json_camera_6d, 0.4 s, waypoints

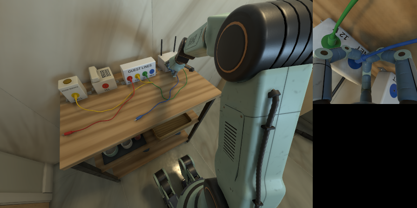R 100 -224 732, -15 5 99, -81 56 -15, 7, tips 0 -15 132, 7 6 129, -5 8 130. Base. Camera 460, 0 -63 -78
{"arm": {"position": [0.100, -0.224, 0.732], "rotation": [0.562, 0.826, 0.042, -0.813, 0.562, -0.151], "gripper": 0.007, "thumb": [0.000, -0.015, 0.132], "index": [0.007, 0.006, 0.129], "middle": [-0.005, 0.008, 0.130]}, "base": [0.000, 0.000, 0.000]}

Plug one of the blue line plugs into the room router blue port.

{"arm": {"position": [0.099, -0.228, 0.731], "rotation": [0.546, 0.829, 0.119, -0.819, 0.558, -0.132], "gripper": 0.000, "thumb": [0.000, -0.005, 0.127], "index": [-0.001, 0.000, 0.124], "middle": [0.001, 0.000, 0.124]}, "base": [0.000, 0.000, 0.000]}
